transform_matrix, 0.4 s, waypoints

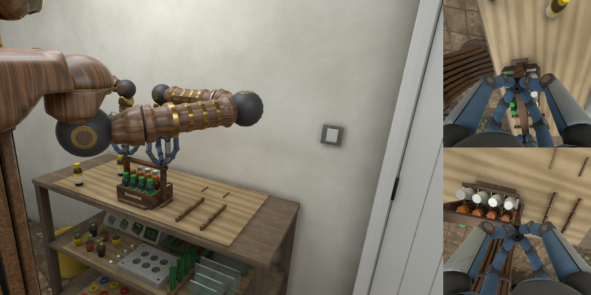R 555 -102 1056, 2 2 -100, -54 -84 -2, 21, tips 0 -20 178, 20 -1 178, 0 21 178, -20 0 177. L 554 110 1056, -6 2 -100, 79 61 -4, 21, tips 0 20 178, 20 0 178, 0 -21 179, -20 0 178. Base. Camera -371 -839 1497, 85 42 -30, 46 -89 5
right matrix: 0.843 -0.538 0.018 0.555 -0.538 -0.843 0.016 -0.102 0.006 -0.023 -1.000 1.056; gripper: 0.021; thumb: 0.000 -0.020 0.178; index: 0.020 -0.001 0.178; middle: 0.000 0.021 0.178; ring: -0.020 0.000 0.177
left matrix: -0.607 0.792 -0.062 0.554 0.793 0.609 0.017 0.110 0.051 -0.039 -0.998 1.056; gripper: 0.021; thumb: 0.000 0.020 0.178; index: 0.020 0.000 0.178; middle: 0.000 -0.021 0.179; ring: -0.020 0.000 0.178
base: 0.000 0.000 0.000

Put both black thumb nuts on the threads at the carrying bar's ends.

right matrix: 0.843 -0.538 0.018 0.555 -0.538 -0.843 0.016 -0.102 0.006 -0.023 -1.000 1.051; gripper: 0.007; thumb: 0.000 -0.008 0.171; index: 0.002 0.000 0.168; middle: -0.001 0.004 0.168; ring: -0.004 -0.001 0.168
left matrix: -0.607 0.792 -0.069 0.554 0.794 0.608 0.008 0.110 0.048 -0.050 -0.998 1.052; gripper: 0.006; thumb: 0.000 0.007 0.171; index: 0.001 0.000 0.168; middle: 0.000 -0.001 0.167; ring: -0.003 0.001 0.169
